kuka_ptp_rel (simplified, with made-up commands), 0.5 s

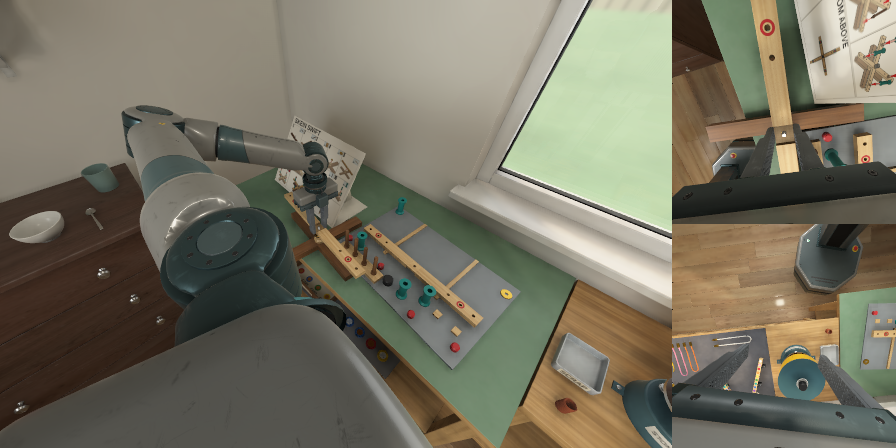R joints 112 48 -96 97 -74 98 -131, 604 -302 391, 0 0 -100, 0 100 0, 128. L joints 93 104 -114 117 79 -71 -68, 311 614 87, 0 0 -100, 99 12 0, 34. Torso joints 722. Base. Head 62 45. Camera 92 73 690, 33 62 -71, 88 -47 0

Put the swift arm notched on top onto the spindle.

L: PTP_REL {A1 -0.90, A2 -0.66, A3 -1.23, A4 -0.76, A5 -0.48, A6 2.08, A7 0.64}
L: GRIP(45.7)
